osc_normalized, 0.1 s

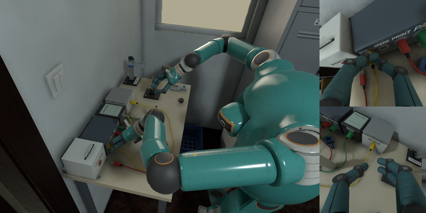R 490 -227 129, 68 16 -71, 44 -87 22, 20, tips 0 -19 145, 12 18 147, -12 19 147. L 585 107 49, 70 15 -70, -24 -87 -43, 0, tips 0 8 144, 12 5 140, -12 -14 147. Base. Camera 300 605 745, 15 -74 -65, -97 -23 4

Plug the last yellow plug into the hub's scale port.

[0.000, 0.000, 0.000, 0.000, 0.000, 0.000, 0.68, 0.000, 0.000, 0.000, 0.000, 0.000, 0.000, 0.000, 0.000, 0.000, -0.006, -0.001, 0.003, 0.004, -0.004, 0.022, 1.00, 0.000, 0.000, 0.000, 0.000, 0.000, 0.000, 0.000, 0.000, 0.000, 0.000, 0.000, 0.000]
